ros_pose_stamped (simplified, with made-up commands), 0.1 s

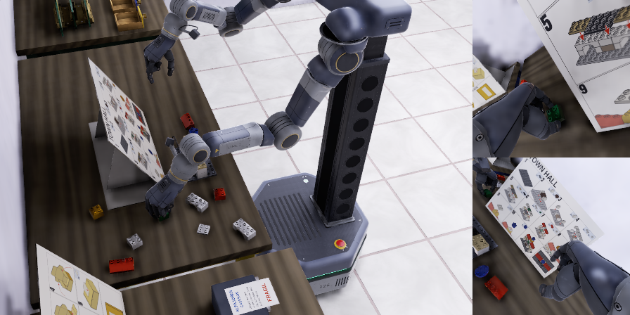R 524 -161 184, 0 0 -100, 94 35 0, 35, tips 15 12 124, 15 81 126, 6 44 75, -9 40 66, -21 39 59. L 622 279 21, 0 0 -100, -96 -27 0, 15, tips 15 -25 125, 16 -66 126, 6 -44 71, -10 -40 63, -21 -39 56. Base. Camera 732 1346 1243, -22 -69 -69, -96 29 1
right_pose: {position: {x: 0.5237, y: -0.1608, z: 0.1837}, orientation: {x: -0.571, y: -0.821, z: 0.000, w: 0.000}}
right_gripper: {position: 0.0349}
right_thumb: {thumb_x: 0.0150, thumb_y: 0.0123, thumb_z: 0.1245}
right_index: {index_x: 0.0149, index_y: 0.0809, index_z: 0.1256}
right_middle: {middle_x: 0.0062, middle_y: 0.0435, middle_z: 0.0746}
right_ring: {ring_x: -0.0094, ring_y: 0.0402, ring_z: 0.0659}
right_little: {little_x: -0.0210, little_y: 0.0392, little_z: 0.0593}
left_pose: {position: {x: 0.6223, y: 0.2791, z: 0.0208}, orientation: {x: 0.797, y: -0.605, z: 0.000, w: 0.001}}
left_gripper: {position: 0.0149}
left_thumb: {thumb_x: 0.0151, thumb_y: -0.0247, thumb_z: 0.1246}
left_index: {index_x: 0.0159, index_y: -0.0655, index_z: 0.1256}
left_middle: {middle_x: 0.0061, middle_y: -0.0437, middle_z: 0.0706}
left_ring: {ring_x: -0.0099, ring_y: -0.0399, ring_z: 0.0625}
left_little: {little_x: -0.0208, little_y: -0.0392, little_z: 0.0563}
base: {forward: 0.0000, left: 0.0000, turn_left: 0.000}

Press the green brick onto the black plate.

right_pose: {position: {x: 0.5237, y: -0.1606, z: 0.1838}, orientation: {x: -0.571, y: -0.821, z: -0.001, w: 0.000}}
right_gripper: {position: 0.0351}
right_thumb: {thumb_x: 0.0150, thumb_y: 0.0117, thumb_z: 0.1245}
right_index: {index_x: 0.0150, index_y: 0.0811, index_z: 0.1256}
right_middle: {middle_x: 0.0057, middle_y: 0.0435, middle_z: 0.0743}
right_ring: {ring_x: -0.0094, ring_y: 0.0402, ring_z: 0.0660}
right_little: {little_x: -0.0216, little_y: 0.0393, little_z: 0.0587}
left_pose: {position: {x: 0.6222, y: 0.2791, z: 0.0307}, orientation: {x: 0.797, y: -0.605, z: 0.001, w: 0.000}}
left_gripper: {position: 0.0002}
left_thumb: {thumb_x: 0.0170, thumb_y: -0.0443, thumb_z: 0.1196}
left_index: {index_x: 0.0182, index_y: -0.0469, index_z: 0.1197}
left_middle: {middle_x: 0.0061, middle_y: -0.0437, middle_z: 0.0676}
left_ring: {ring_x: -0.0099, ring_y: -0.0399, ring_z: 0.0598}
left_little: {little_x: -0.0204, little_y: -0.0392, little_z: 0.0549}
base: {forward: 0.0000, left: 0.0002, turn_left: 0.000}
